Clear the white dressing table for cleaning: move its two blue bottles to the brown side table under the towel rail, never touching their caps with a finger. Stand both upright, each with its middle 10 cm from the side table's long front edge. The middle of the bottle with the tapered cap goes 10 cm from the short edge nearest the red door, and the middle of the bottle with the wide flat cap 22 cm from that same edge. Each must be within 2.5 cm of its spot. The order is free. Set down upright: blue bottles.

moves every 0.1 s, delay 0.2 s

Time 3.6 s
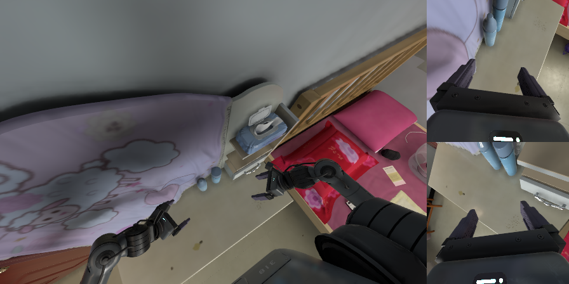C565 R547687281444583496533526591094e634619229 L463686255540583539572499430094e411634158

hold
B497497500
B488490500
B476481500
B465472500
B459466500
B456464500
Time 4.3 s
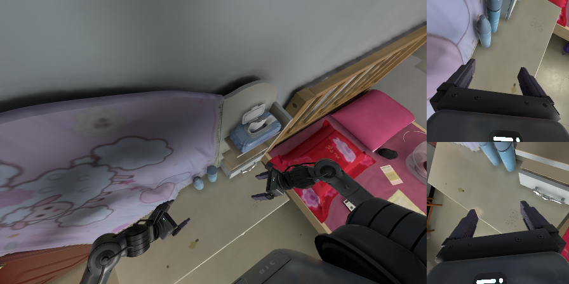C565 R546687281444583496533526591094e632620230 L462686255540583539572499430094e409634159

B456465500
B461469500
B469475500
B479482500
B490492500
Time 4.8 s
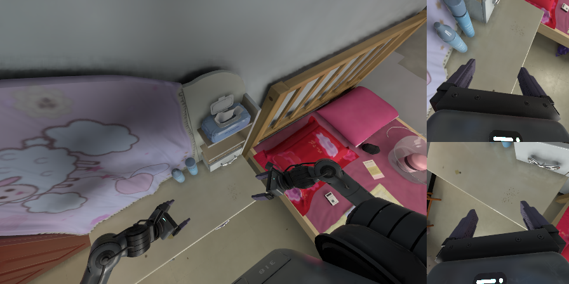C565 R547686281444583496533526591094e631619230 L463686255540583539572498430094e409634159

hold
hold
hold
hold
hold
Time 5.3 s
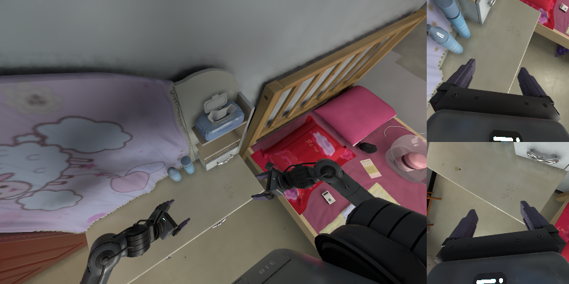C565 R546687281444583496533526591094e634619229 L462686255539583539572499430094e412634158

hold
hold
R496502504501501498494 L501502505500496500494
R491504508502503496500 L502504512500491500500
R483507514503507493494 L503507521500486500494
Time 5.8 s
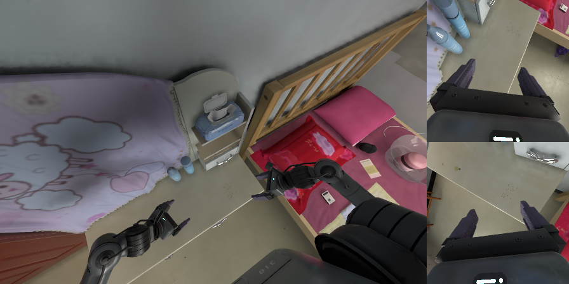C565 R547687281444583496533526591094e634619229 L463686255540583539572499430094e411634158

R476509518503510489500 L503510529499480499500
R469511520505513486494e471533529 L505514536500475499494
R467511521506515484500e460538529 L506516540501473499500
R467511517508515487496e459533516 L507518535501475498496
R468511517510514490500e472520510 L506518533502477498500
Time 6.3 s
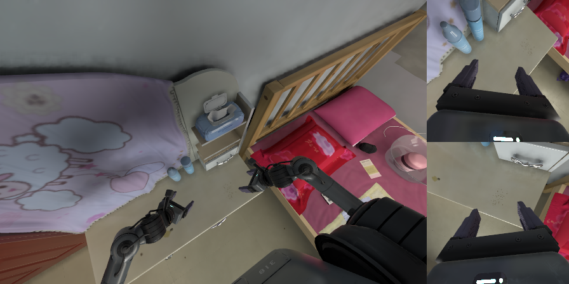C565 R534692290462592511553511584082e625630238 L465692271524583551592497461082e421642162

R472510512509511495500e497500528 L506517527503481499500
R483508509508506500500e522478548 L505513519504486500500e501501511
R492508507507503504500e527470552 L503509515505489501500e491497512
R495508506507502506500 L502508513505490501500e492498514
R494508507508502506500e507481536 L502509512505490500500e496499516
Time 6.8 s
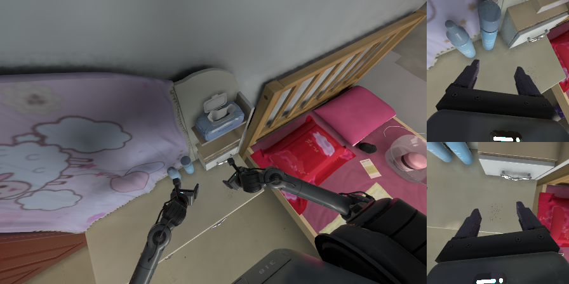C565 R519697297476592532569493572078e616637254 L468700286507580560600495495078e432648168

R494508508509501508500e502486529 L503509515506488501500e497499522
R495510509510499513500 L502511520509484503500e503501533
R497511510512497517500 L502512522511480504500e518505536
R499509509512496517500 L502510520512480505500e532508533
R500507506510496516500 L502507517512482506500
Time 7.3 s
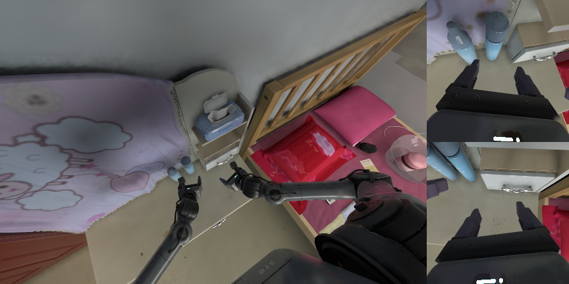C565 R516702301461580546571494570078e621627271 L469706295488571569598497520078e431648180

R500505504507497512500 L500504512509486505500
R500503502504498508500 L500501507506491504500
L499501503
hold
hold
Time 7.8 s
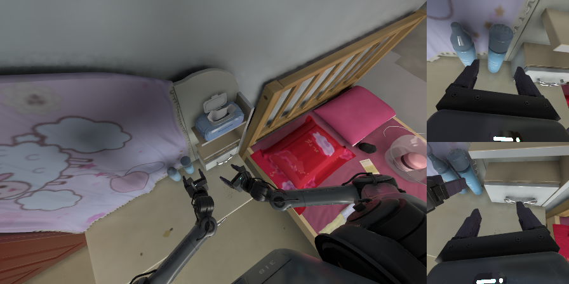C565 R516705304442562553567500574078e623626268 L470709301464557574590500544078e446651193

hold
R500501500
R500506500e500505502 L501506500e501506500
R500514500e500514502 L500514500e501515500
R500520500e500520500 L500520500e500520500
R500521500e500521500 L500521500e500521500
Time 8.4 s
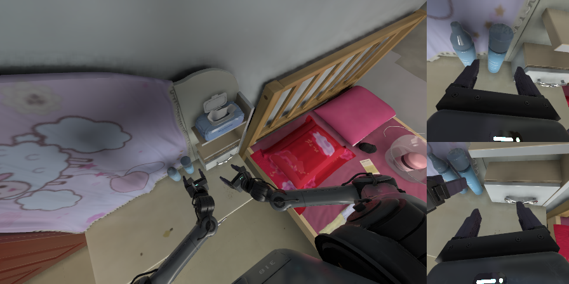C565 R516705304442562553567500574078e623627269 L470709302464557574590500544078e447651194

R500518500e501519500 L500518500e499520500
R500511500e501512500 L500511500e499513500
R500503500
hold
hold
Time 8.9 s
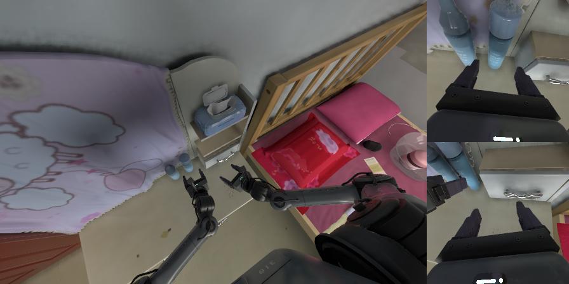C565 R516705303442562553567500574078e623626269 L470709301464557574590500544078e447651194

hold
hold
L497504506
L493508513501500500500
L487512524502500501500
L483514531502500501494
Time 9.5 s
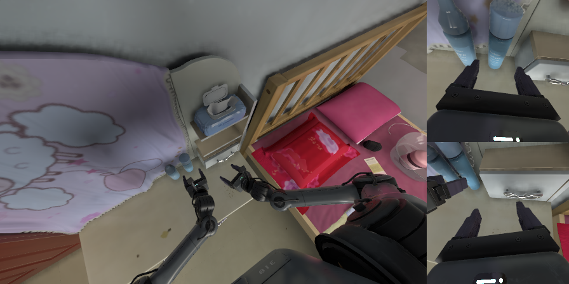C565 R516705304442562553567500574078e623626269 L470709302464557574590500544078e447651194

L484511530502500501500
L487508525501500500494
L491506518
L494504512500500500495
L497501506
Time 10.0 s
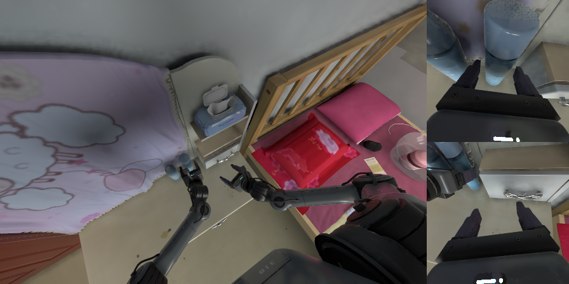C565 R516705304442562553567500574078e623626269 L462715316463554575590500544073e451648204

hold
hold
hold
L500500500500500500494
hold
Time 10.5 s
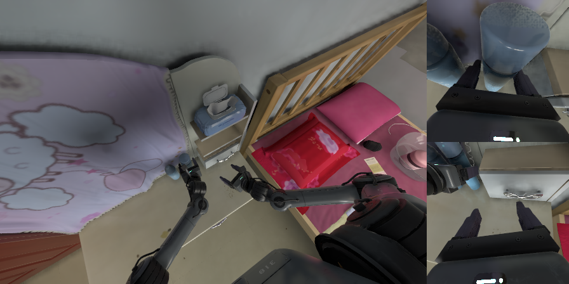C565 R516705304442562553567500574078e623626269 L460717320463554575590500544067e451647207

L500500500500500500494
hold
L500500500500500500494
hold
L500500500500500500494
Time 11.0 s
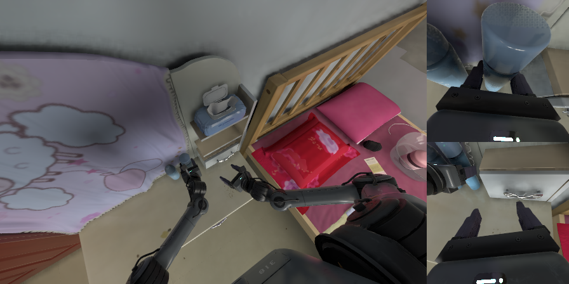C565 R516705304442562553567500574078e623626269 L460717320463554575590500544057e451647207

hold
hold
L501494499
R499500500 L503488495500501500500
R494500498 L507481487500502500500
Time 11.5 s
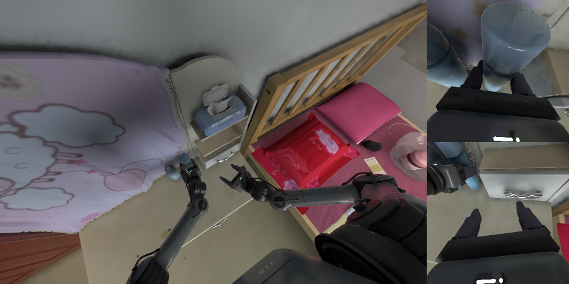C565 R516705304442562553567500574078e623626269 L460717320463554575590500544057e451647207

R488501496 L510477477499503500500
R479502492501499501500 L508476466499503500500
R469502490 L502478460500504500500
R461503489501499501500 L490482459500504500500
R456504489 L478485461500503500500
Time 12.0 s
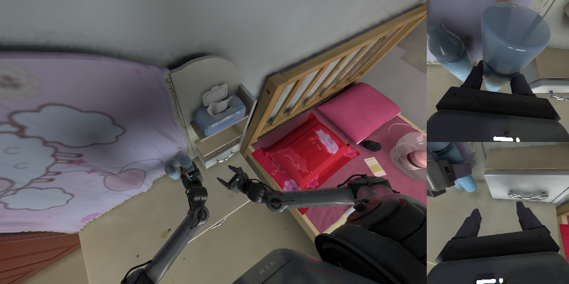C565 R512705302442562553567500574078e620630267 L463708312466556576591500541057e443649197

R454503490501498501500 L470488464500503500500
R455503491 L467490466500504500500
R455503493501499501500 L466491467500504500500
R454502495501499501500 L465491467500504500500
R454502497500498501500 L465490467500504500500
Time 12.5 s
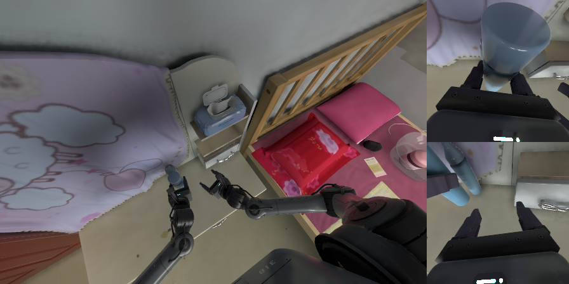C565 R487707296439560552565500576078e603643262 L452699289472556578594500533057e423644177

R455503499 L466490467500504500500
R459503501501499501500 L470491470499503500500
R465502501 L473493473499503500500
R476501501 L480495481
R485500501500499500500e486501505 L487496488500501500500
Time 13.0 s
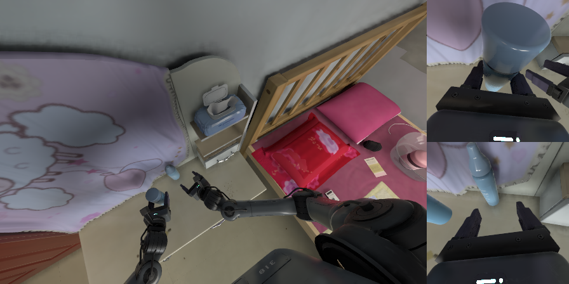C565 R462709294437558552563500577078e581650260 L434694270478557579596500527057e404628158

R494500501e494500506 L495498495
L499499499
hold
R500500500
hold
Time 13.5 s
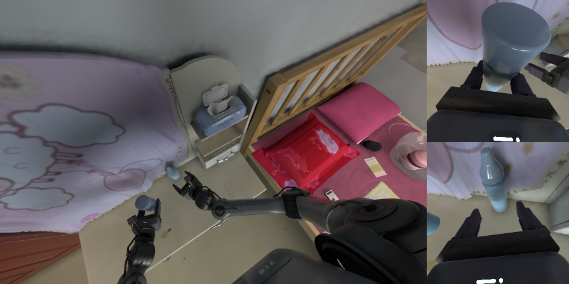C565 R454709295436557551563500578078e574651261 L428692264480558579597500525057e399621153

hold
R500500501
L499500501
hold
hold
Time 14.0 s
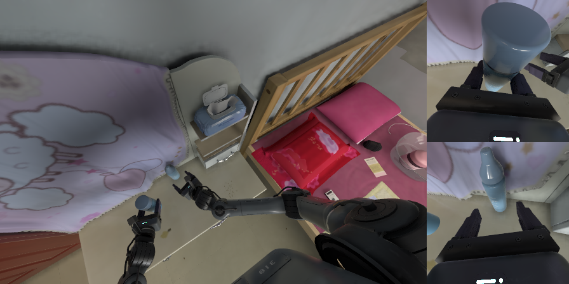C565 R454709295436557551563500578078e574651261 L428692264480558579597500525057e399621153

hold
R495504504
R489508509501500501500
R480511516501500502500
R475514521501500502494
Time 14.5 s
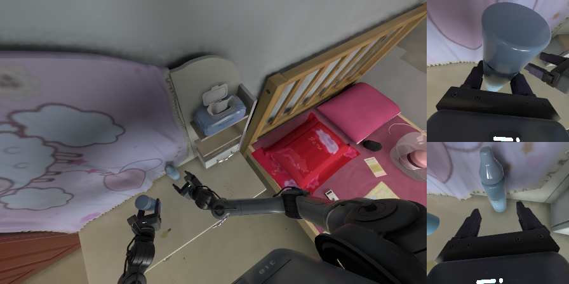C565 R454709295436557551563500578078e573651262 L428692264480558579597500525057e399621153

R475511520
R480507516501500501494
R486505512
R490503509500500500495
hold
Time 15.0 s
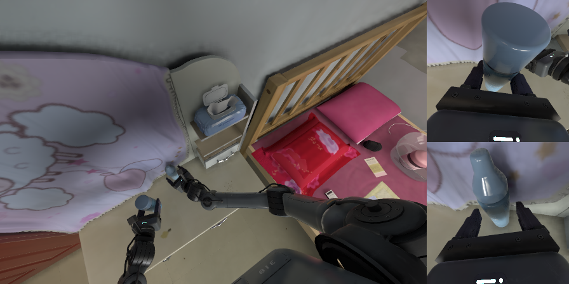C565 R443715304435555552563500578077e559650264 L428692264480558579597500525057e399621153

R498500501
hold
hold
R500500500500500500494
hold
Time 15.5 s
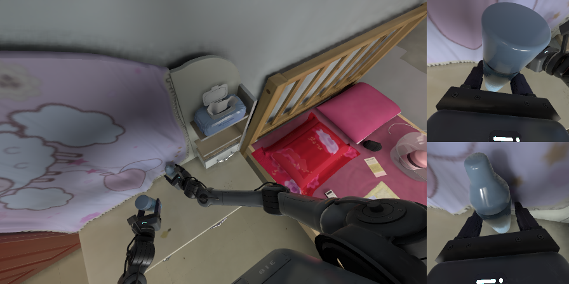C565 R439717307435554552563500578067e555650265 L428692264480558579597500525057e399621153

R501500500500500500494
hold
R500500500500500500494
hold
R500500500500500500494
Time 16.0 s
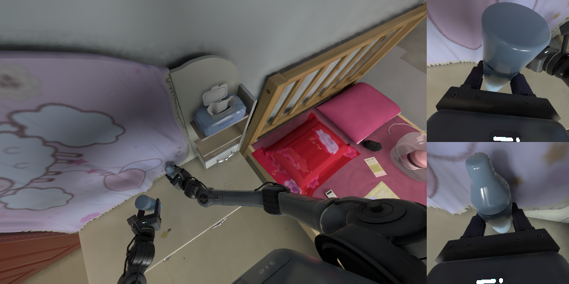C565 R439717307434554552563500578055e555650265 L428692264480558579597500525057e399621153

hold
hold
R502493499
R505485497
R515477493500501499500
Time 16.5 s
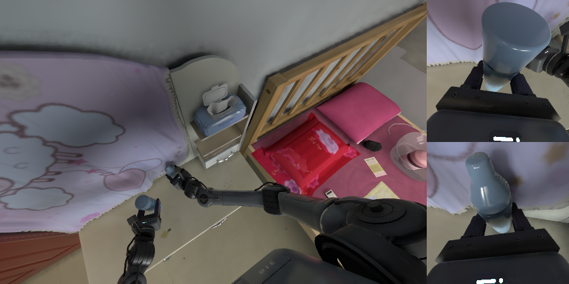C565 R439717307434554553563500578054e555650264 L428692264480558579597500525057e399621153

R526471487
R535469483499501500500e542501496
R539470482499501500504e543497502
R537472483499501499500e538492511
R534475485e532492508
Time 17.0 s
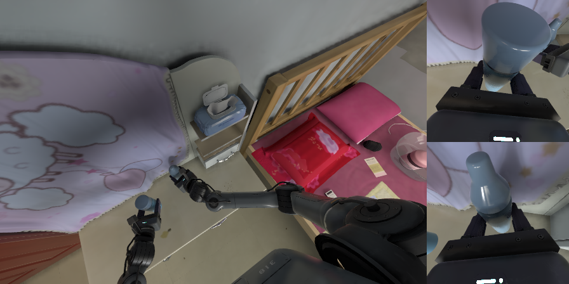C565 R450704302436556553564500577053e571650265 L428692264480558579597500525057e399621153

R525481488500501500500e524495502
R516488491500501500500
R507494496
hold
hold
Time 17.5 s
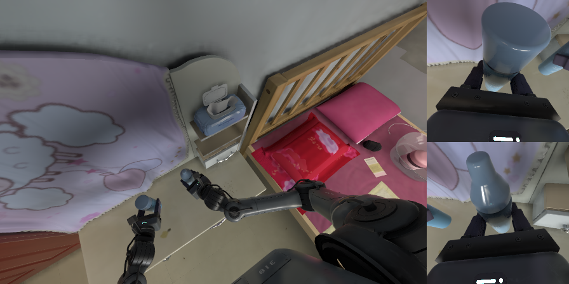C565 R467692294438557553565500576053e586647268 L428692264480558579597500525057e399621153

hold
hold
B501502502
B501506505
B502511508
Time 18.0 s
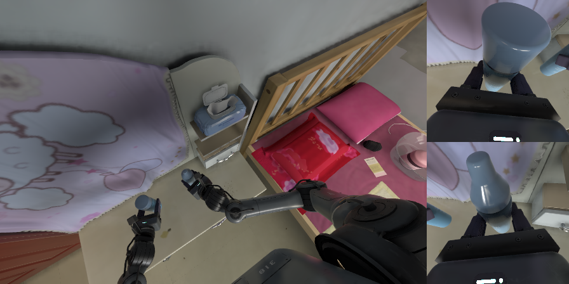C565 R467692294438557553565500576053e587647268 L428692264480558579597500525057e399621153

B503515511
B503519514
B504523518
B504527521
B505530524
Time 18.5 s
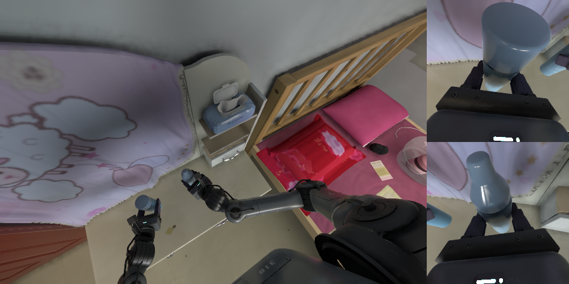C565 R467692294438557553565500576053e587647268 L428692264480558579597500525057e399621153

B505534527
B506538530
B507542533
B507546536
R499499500 B507549538
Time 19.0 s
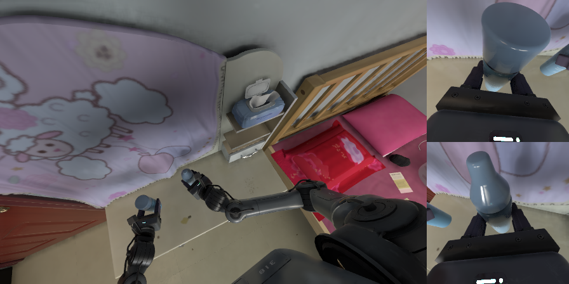C565 R467692294438557553565500576053e587647268 L428692264480558579597500525057e399621153

B507551540
B508554542
B508557545
B508560547
B509563549
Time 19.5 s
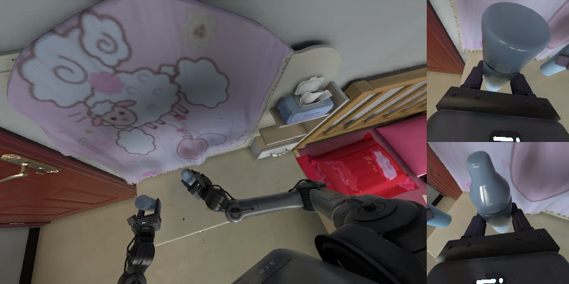C565 R467692294438557553565500576053e587647268 L428692264480558579597500525057e399621153

B509565550
B509566552
B509568554
B509570555
B509571555
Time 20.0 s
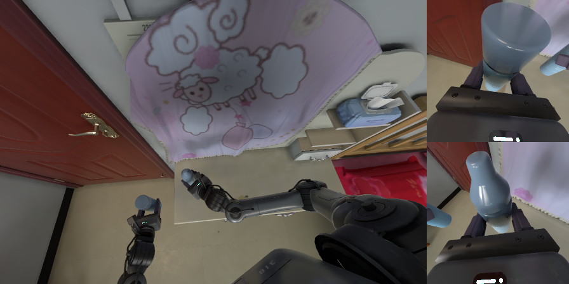C565 R467692294438557553565500576053e587647268 L428692264480558579597500525057e399621153

B510572556
B510572557
B509573557
B509574557
B510574557
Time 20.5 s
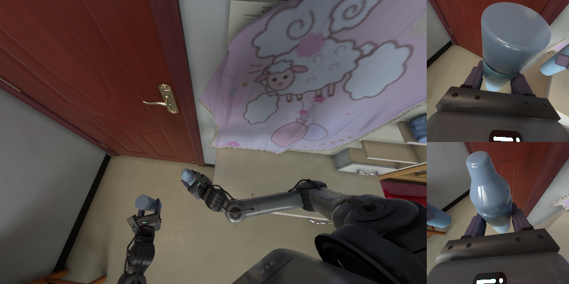C565 R467692294438557553565500576053e587647268 L428692264480558579597500525057e399621153

B510573557
B509573557
B509572557
B509571556
B509570555
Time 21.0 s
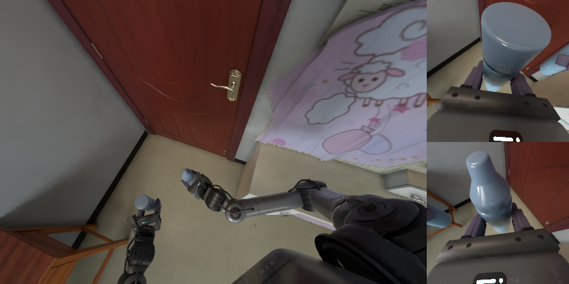C565 R467692294438557553565500576053e582647267 L428692264480557579597500525057e396621149

B509568553
B509567552
B509565551
B509563549
B509560547
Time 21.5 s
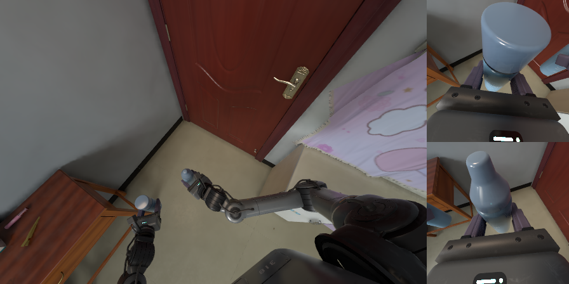C565 R467692294438557553565500576053e582647267 L428692264480558579597500525057e397621149

B508558545
B508555543
B508552541
B507549539
B507546536
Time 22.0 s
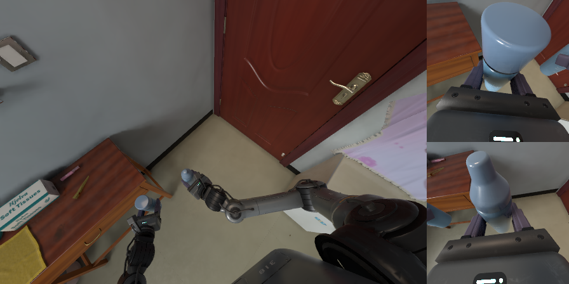C565 R467692294438557553565500576053e583647268 L428692264480558579597500525057e397621150

B506543533
B506539531
B506535528
B505531525
B503528521
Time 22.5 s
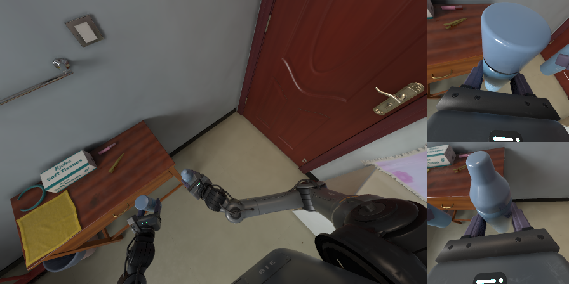C565 R467692294438557553565500576053e587647268 L427692264480558579597500525057e399621153

B501524518
B499519516
B499515513
B499511509
B500507505
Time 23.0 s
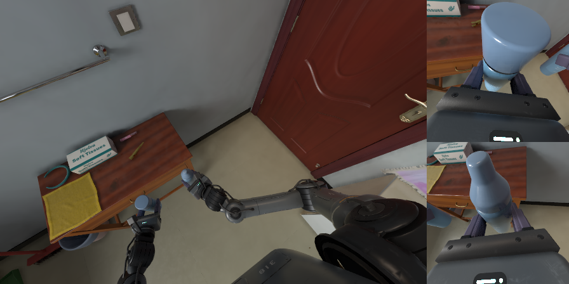C565 R467692294438557553565500576053e587647268 L427692264480558579597500525057e399621153

hold
hold
hold
hold
hold
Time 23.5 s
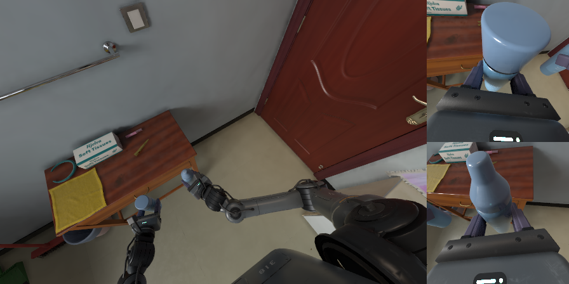C565 R467692294438557553565500576053e587647268 L428692264480558579597500525057e399621153

hold
hold
R497500506 L498500507
R493501512 L496501516
R487502523 L493502530
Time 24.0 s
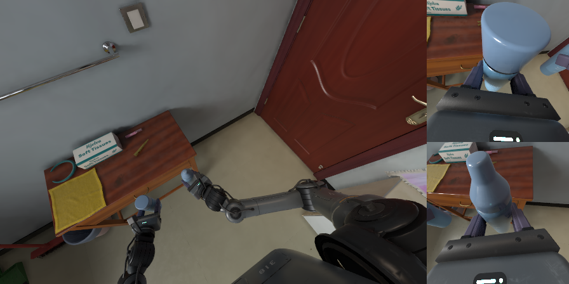C565 R467692294438557553565500576053e587647268 L428692264480558579597500525057e399621153

R482504531501499501500 L491504539501499500500
R478504538 L490504547
R477505540501499501500 L489504550501499500500
R476505542501499501500 L488504551
R475505542501499501500 L488505551501499500500
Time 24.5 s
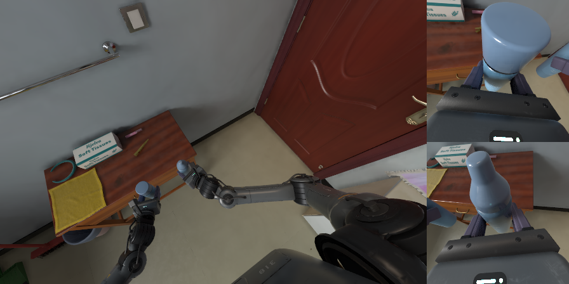C565 R460694305437556553564500576053e581646273 L424694279479557580597500526057e401626164

R475504541501499501500 L488504551
R476505541e470495511 L489504550501499500500
R476507542500499501500e468494510 L489505550
R477509539 L489508548501500501500
R482515532 L490513542
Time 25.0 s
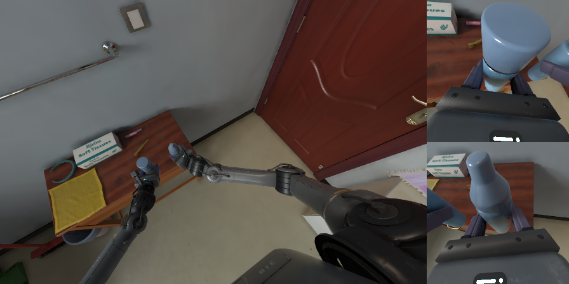C565 R445697330435554553563500577053e566644281 L417697310478555580596499527057e407633185

R487520522 L492519532
R493519512 L495521518
R496515505 L497518508
R498511503501500500500 L497513503
R499508502 L498509501
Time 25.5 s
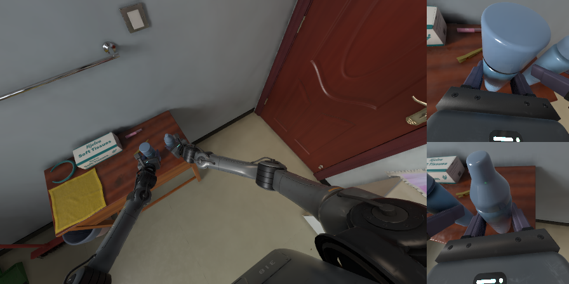C565 R436706346434554553563500578053e549640284 L412705330477554581596500527057e416634206

R500504501 L499505500
hold
L501502499
hold
R500502500499500500522 L501503499499500500519
